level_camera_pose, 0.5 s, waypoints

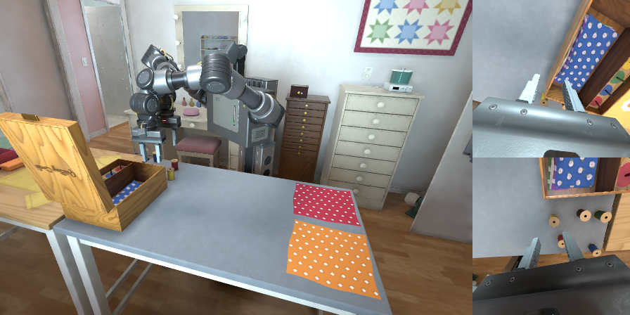R -291 394 987, 0 100 -1, -99 0 11, 45. L -309 393 811, 1 100 0, -99 1 10, 45. Base. Camera 590, 1 42 91, 100 -3 0
R427598497500600499401500511045 L423598453501600500401501510045 B500500500

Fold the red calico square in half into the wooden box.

R428598497 B500500572
